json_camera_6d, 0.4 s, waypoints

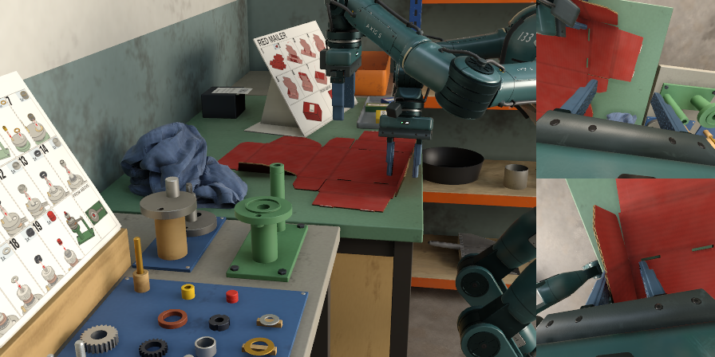R 295 -16 1449, -6 99 10, -95 -9 30, 44. L 149 -140 1300, 3 94 35, -32 34 -89, 88. Base. Camera 523, -3 -94 -34
{"right": {"position": [0.295, -0.016, 1.449], "rotation": [-0.306, 0.082, -0.949, -0.950, -0.086, 0.299], "gripper": 0.044}, "left": {"position": [0.149, -0.140, 1.300], "rotation": [0.948, 0.082, -0.307, -0.316, 0.342, -0.885], "gripper": 0.088}, "base": [0.000, 0.000, 0.000]}

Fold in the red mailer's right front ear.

{"right": {"position": [0.309, -0.079, 1.437], "rotation": [-0.302, 0.079, -0.950, -0.952, -0.086, 0.295], "gripper": 0.044}, "left": {"position": [0.149, -0.140, 1.301], "rotation": [0.947, 0.082, -0.310, -0.319, 0.341, -0.884], "gripper": 0.088}, "base": [0.000, 0.000, 0.000]}
